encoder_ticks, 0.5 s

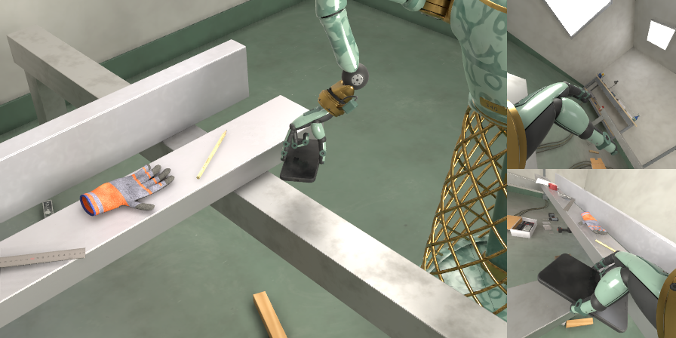R joints 118 35 0 130 7 60 18, 370 -276 106, 33 25 -91, 60 -80 0, 46, tips 13 1 105, 12 82 106, 5 38 53. L joints 108 77 7 124 -55 92 61, 383 338 248, 92 -35 16, -36 -93 5, 81, tips 13 10 103, 18 -89 104, 3 -89 105. Torso joints 519. Camera 1228 605 1016, -50 -62 -60, -75 66 -5
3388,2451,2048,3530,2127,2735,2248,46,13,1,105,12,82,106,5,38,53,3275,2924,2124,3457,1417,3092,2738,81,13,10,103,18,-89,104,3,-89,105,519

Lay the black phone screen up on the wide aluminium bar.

3484,2560,1901,3492,2190,2689,2295,31,14,24,104,13,60,107,5,38,53,3274,2924,2125,3457,1418,3092,2738,81,13,10,103,18,-89,104,3,-89,105,519
